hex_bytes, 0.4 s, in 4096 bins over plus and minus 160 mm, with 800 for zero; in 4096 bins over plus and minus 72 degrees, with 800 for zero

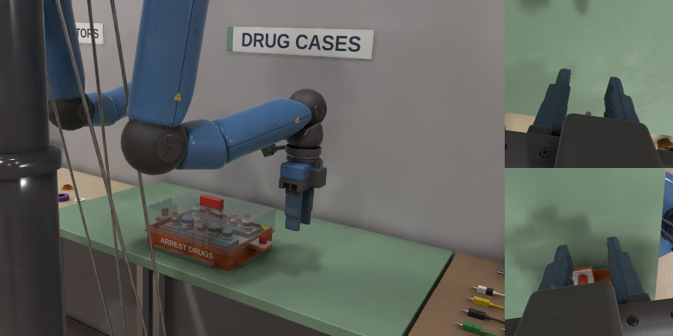R 108 327 926, 0 100 0, -52 0 -85, 38. L -244 326 1365, 0 100 1, -53 1 -85, 38. Base. Camera 449, 1 23 97, 100 -5 0

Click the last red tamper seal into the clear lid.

done
